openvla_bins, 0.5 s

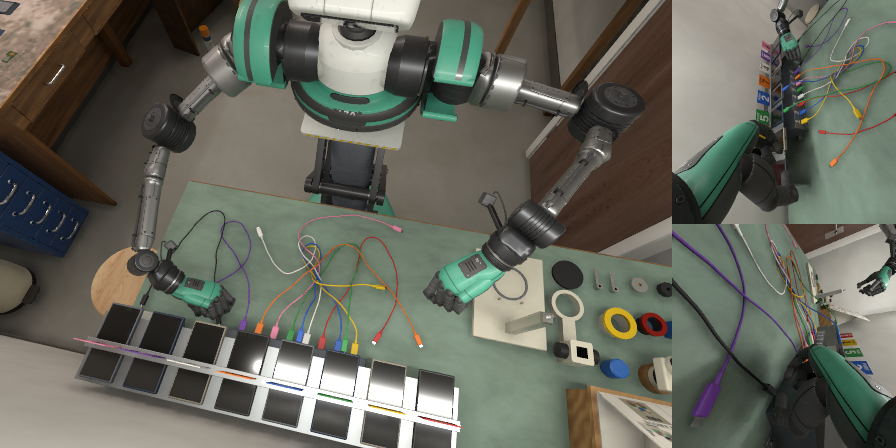R -303 231 863, 9 85 52, 99 -12 1, 10, tips 18 29 106, 18 65 108, 6 43 75, -10 40 66, -21 39 60. L 228 150 676, 9 71 70, 97 -21 9, 14, tips 17 -26 106, 17 -68 108, 6 -44 75, -10 -40 66, -21 -39 60. Base. Camera 909, 0 -42 -91

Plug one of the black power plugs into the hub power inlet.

126 131 127 124 117 101 27 128 128 128 128 128 128 128 128 128 128 128 128 128 128 128 128 128 128 128 128 128 40 128 128 128 128 128 128 128 128 128 128 128 128 128 128 128 128 128 128
